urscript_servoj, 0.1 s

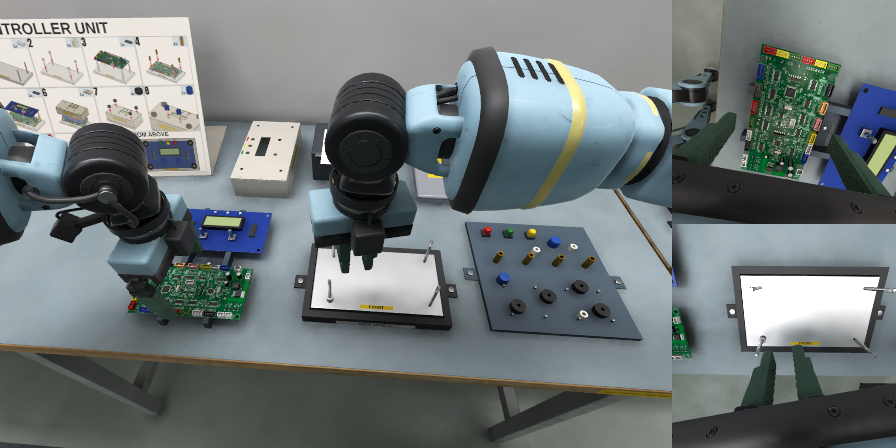R joints 120 15 -92 101 92 -88 72, 447 -3 917, 0 1 -100, 24 -97 -1, 21. L joints 130 54 -115 119 -90 74 -26, 438 255 861, -1 0 -100, 100 1 -1, 104. Torso joints 391. Base. Head 4 50. Camera 197 6 1290, 64 5 -77, 7 -100 0
servoj([2.0957, 0.2634, -1.6043, 1.7665, 1.5985, -1.5335, 1.2622]) # right
rq_move(207) # right
servoj([2.2707, 0.9442, -1.9996, 2.0782, -1.5775, 1.2905, -0.4501]) # left
rq_move(14) # left
set_torso([0.391])
set_base([0.000, 0.000, 0.0000])
set_head([0.0706, 0.8713])

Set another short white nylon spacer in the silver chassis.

servoj([2.1161, 0.3897, -1.6183, 1.8029, 1.6124, -1.5362, 1.2105]) # right
